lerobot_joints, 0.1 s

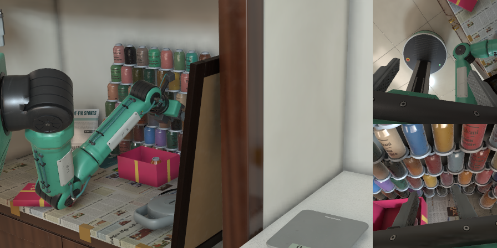R joints 39 -5 44 104 -21 -72 -15, 641 -598 233, 62 -53 -58, -65 -76 0, 53. L joints 127 12 -86 96 -53 97 -92, 421 -51 543, 0 0 -100, 0 -100 0, 110. Torso joints 698. Camera -1233 -388 775, 95 -12 -28, -13 -99 -3
{"right_j1.pos": 38.9, "right_j2.pos": -5.1, "right_j3.pos": 44.1, "right_j4.pos": 103.6, "right_j5.pos": -21.4, "right_j6.pos": -72.1, "right_j7.pos": -14.8, "right_grip.pos": 48, "left_j1.pos": 126.9, "left_j2.pos": 12.1, "left_j3.pos": -86.0, "left_j4.pos": 96.2, "left_j5.pos": -52.6, "left_j6.pos": 96.7, "left_j7.pos": -92.3, "left_grip.pos": 100, "t1.pos": 698.4}

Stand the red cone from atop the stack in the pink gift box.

{"right_j1.pos": 39.8, "right_j2.pos": -0.7, "right_j3.pos": 46.1, "right_j4.pos": 107.5, "right_j5.pos": -16.4, "right_j6.pos": -79.3, "right_j7.pos": -19.7, "right_grip.pos": 48, "left_j1.pos": 126.9, "left_j2.pos": 12.1, "left_j3.pos": -86.0, "left_j4.pos": 96.2, "left_j5.pos": -52.6, "left_j6.pos": 96.7, "left_j7.pos": -92.3, "left_grip.pos": 100, "t1.pos": 698.5}
